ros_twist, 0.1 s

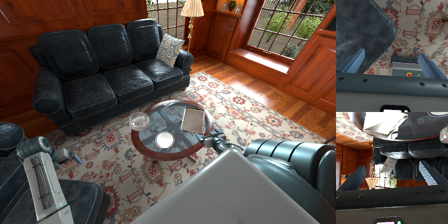R 366 -488 703, 79 -35 -50, 35 93 -10, 110. L 599 239 694, 0 0 -100, 0 -100 0, 110. Camera 119 -46 1345, 58 -38 -72, -55 -83 0

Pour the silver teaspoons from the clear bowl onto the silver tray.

right_twist: {linear: {x: 0.000, y: -0.002, z: 0.004}, angular: {x: 0.00, y: 0.00, z: 0.00}}
right_gripper: {position: 0.110}
left_twist: {linear: {x: -0.003, y: 0.000, z: -0.004}, angular: {x: 0.00, y: 0.00, z: 0.00}}
left_gripper: {position: 0.110}
